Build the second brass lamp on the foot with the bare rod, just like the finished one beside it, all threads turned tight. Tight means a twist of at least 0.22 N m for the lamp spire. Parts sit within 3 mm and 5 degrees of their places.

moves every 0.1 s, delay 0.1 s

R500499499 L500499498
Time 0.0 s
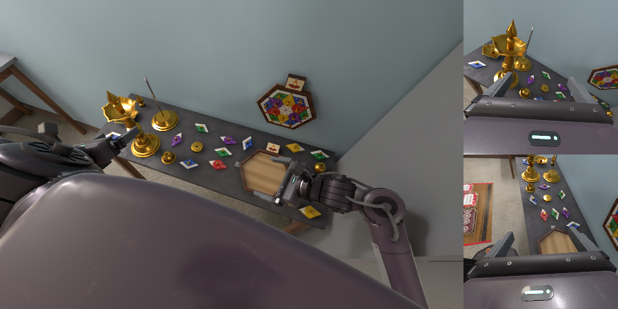C561 R526641307438562547548482586110e583617204 L420618331517547586595470498110e387515273

B500504500
L501499499 B499513500
R500500499 B497526500
R497500500 B495538500
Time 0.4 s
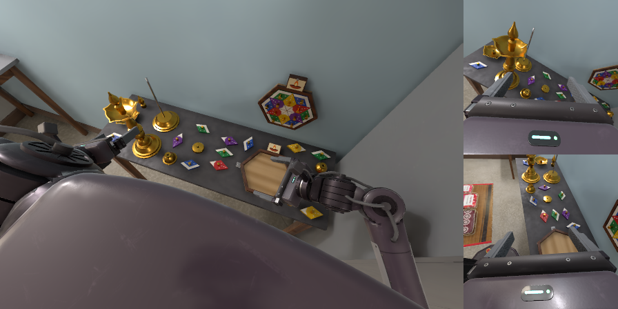C561 R525641308437562547548482586110e582617204 L419618332516547586595470498110e386515274

B495546500
B495549501
B495548501
B495544500
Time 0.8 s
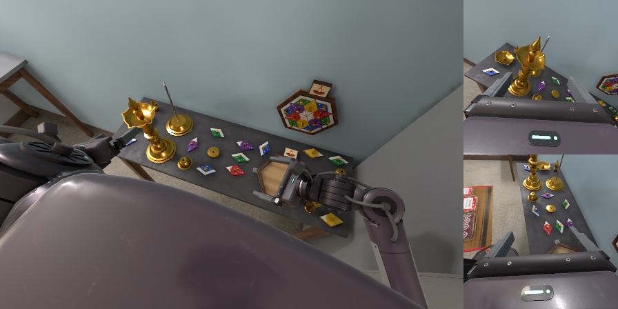C561 R526641307438562547547482586110e587617203 L420618331517548586595469498110e390515272

B496536499
B497524500
B499511500
hold
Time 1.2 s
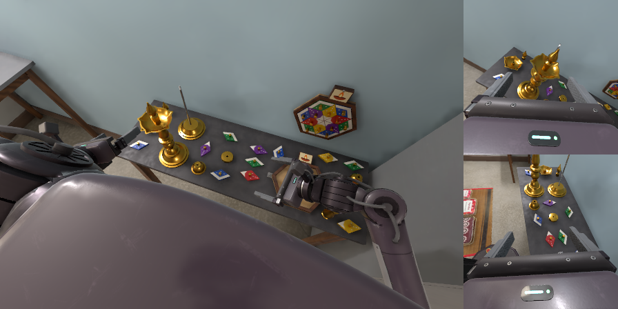C561 R527641307438563547548482586110e586617202 L421618331517548586595469498110e389515273

hold
hold
hold
hold
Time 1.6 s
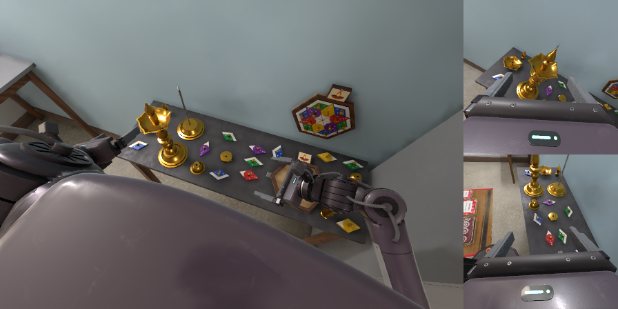C561 R526641307437562547548482586110e582617204 L420618331517548586595470498110e385515274

hold
hold
hold
hold
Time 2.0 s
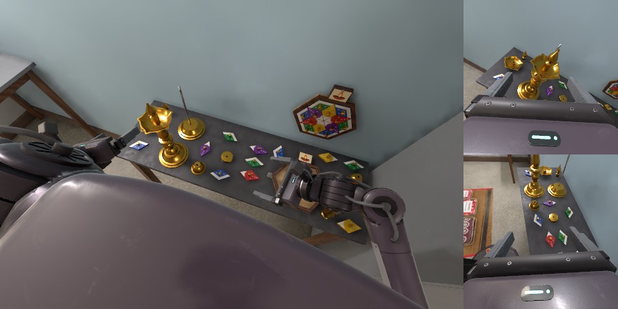C561 R526641307438562547548482586110e584617204 L420618331517548586595469498110e387515273

L505505499500500501460
L509513501499500501460
L515525503498500502460
L521534504497500504500
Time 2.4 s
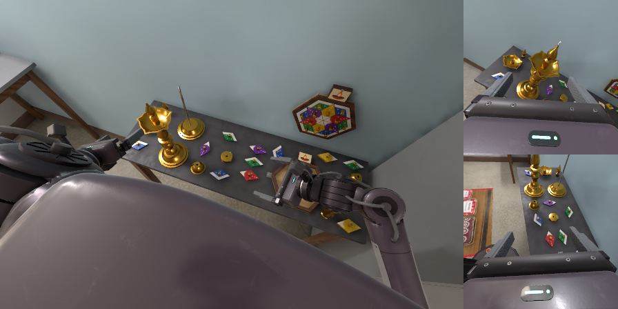C561 R526641307438562547548482586110e583617204 L422622332516549586596471499110e385519275

L526540505496500505500
L528542504495500505460
L528542504494500506469
L527542504494500506500
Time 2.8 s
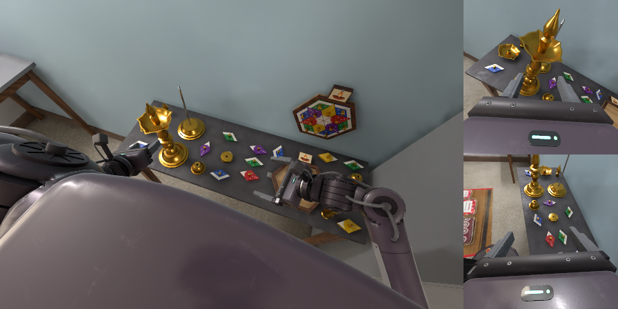C561 R526641307438562547548482586110e583617204 L434640335513555583597478500060e383540286

L527542504494500506500
L527542504494500507500
L527542505494500507500
L526542504494500506500
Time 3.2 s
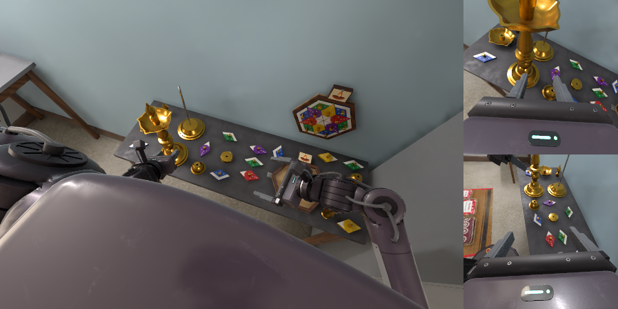C561 R526641307438562547548482586110e583617204 L445659337507563577599488501051e389560298

L527541504495500506500
L527541504495500506500e525530517
L526540504495500505500e526526515
R500499499 L524536504496500504500
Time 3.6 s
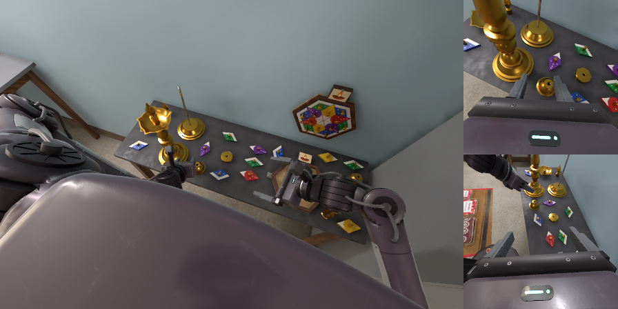C561 R526641307438562547548482586110e583617204 L457678340501569572600497502051e399576305

L517527502497500503500
L511517500
L505507499
hold
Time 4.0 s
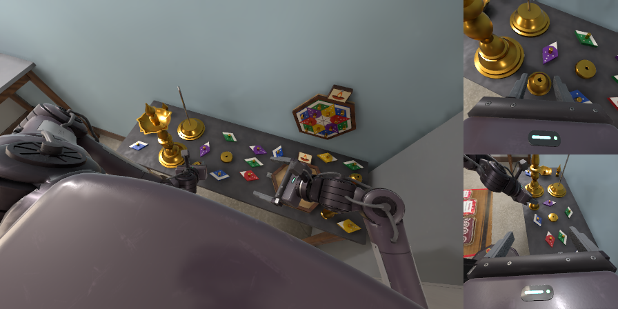C561 R526641307438562547548482586110e583617203 L463689341498571570600500502051e407584308

hold
hold
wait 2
L501499498
hold
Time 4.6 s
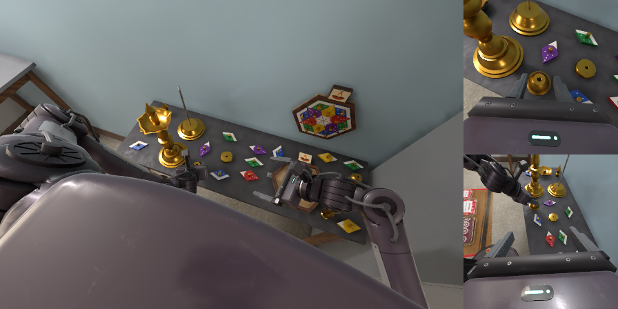C561 R526641307438562547548482586110e583617203 L463689341499572570600500502051e407585308

L500498498
hold
hold
hold
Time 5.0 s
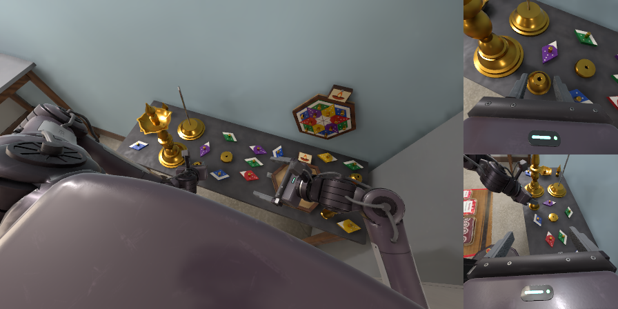C561 R526641307438562547548482586110e583617204 L463689341499572570600500502051e407584308

L500504502
L499509504499500500500
L499511505
L499510506
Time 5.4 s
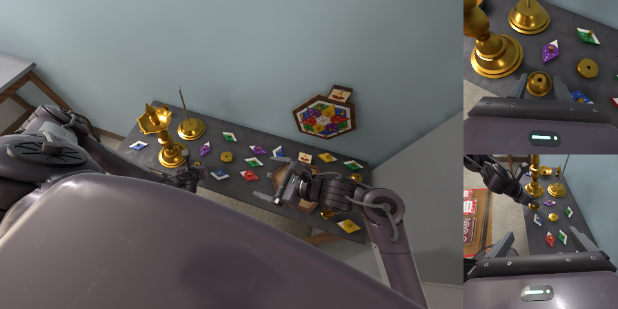C561 R526641307438562547548482586110e583617204 L463692343498572569600500502051e408585308

hold
L500501499
hold
hold
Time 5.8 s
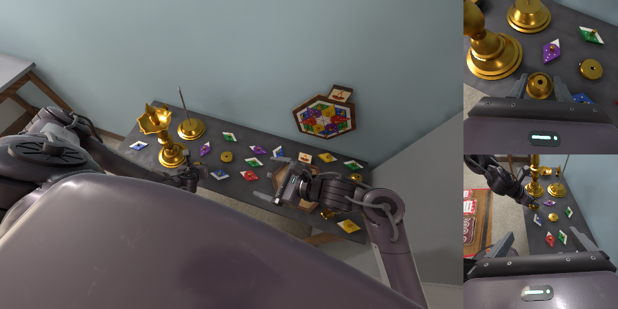C561 R526641307438562547548482586110e583617203 L463694344499572569600500502051e408586308

L500499499500500500460
L500499499500500500460
L500499499500500500460
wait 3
L501499499501500500460
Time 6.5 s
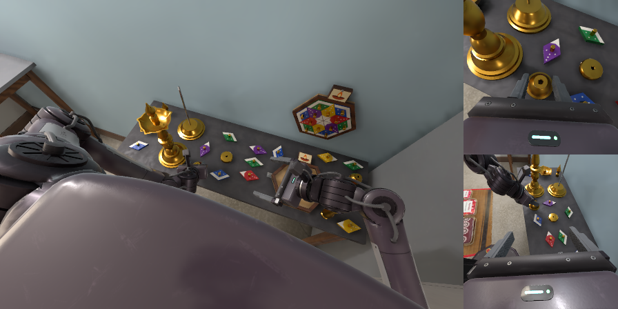C561 R526641307438562547548482586110e583617204 L463694344499573569600500502039e408586308

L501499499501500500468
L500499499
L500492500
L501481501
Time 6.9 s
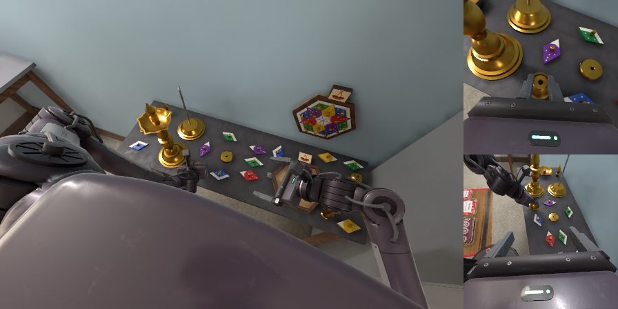C561 R526641307438562547548482586110e583617204 L463694344499572569600500502027e408586308

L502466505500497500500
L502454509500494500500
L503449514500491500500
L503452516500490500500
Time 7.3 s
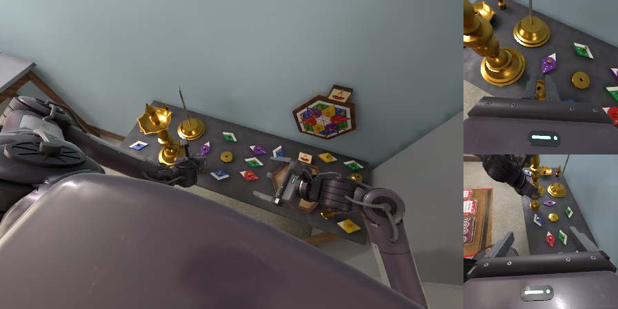C561 R526641307438562547548482586110e583617204 L463678347494572569600500508009e403579308

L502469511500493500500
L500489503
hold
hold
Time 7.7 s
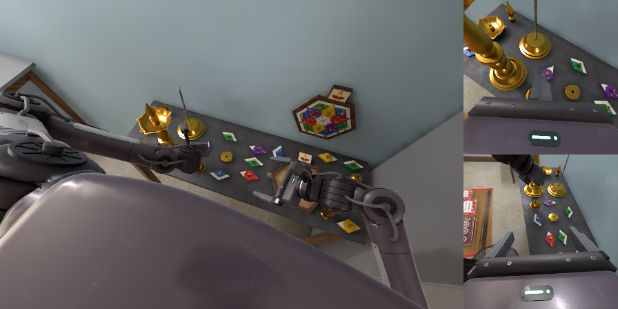C561 R526641307438562547548482586110e583617203 L464667351489573568599500516000e398573306

L500505496500500500540
L500512494500500500540
L500522490501500500540
L500532487501500500540
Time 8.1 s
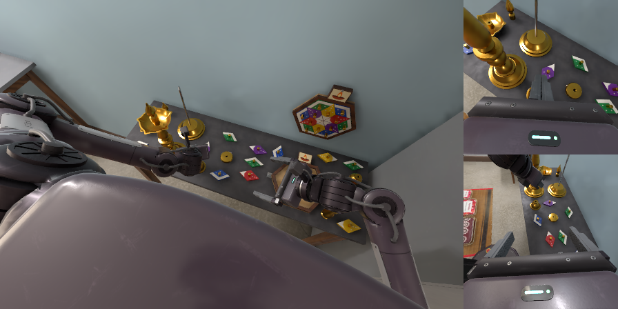C561 R526641307438562547548482586110e583617204 L464671350489573568599500517008e399575306

L500536486501501500535
L500535486
L500526488
L500516491
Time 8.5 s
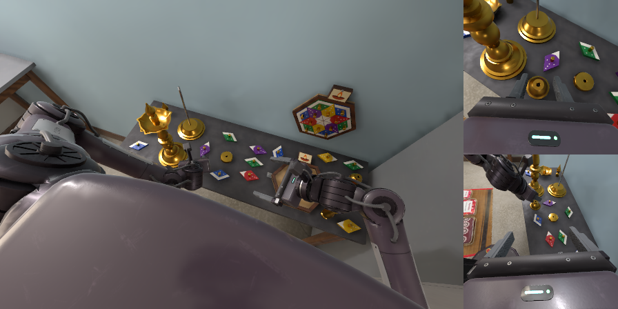C561 R526641307438562547548482586110e583617203 L464687344489572569599500516050e407583308

hold
L500501498
hold
hold
L499503501
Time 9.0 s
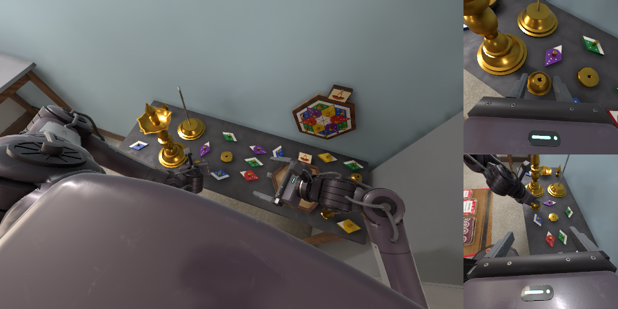C561 R526641307438562547548482586110e583617203 L463689343489572569599500516050e409586308

L499508504500500501500
L499510505
L499509504
L499505501
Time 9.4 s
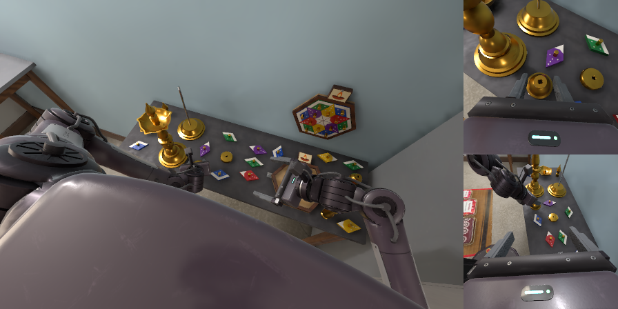C561 R526641307438562547548482586110e583617203 L463693345489572569599500516050e410588308

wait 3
L500499499500500500460
L501499499500500500460
L501499499500500500460
hold
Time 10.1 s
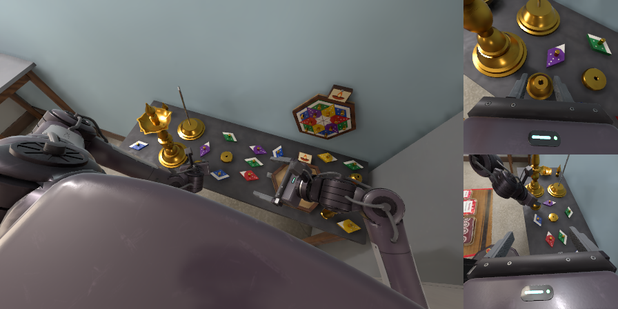C561 R526641307438562547548482586110e583617203 L463694346489572569599500516050e410588308

L500499499500500500460
L500499499500500500467
hold
hold
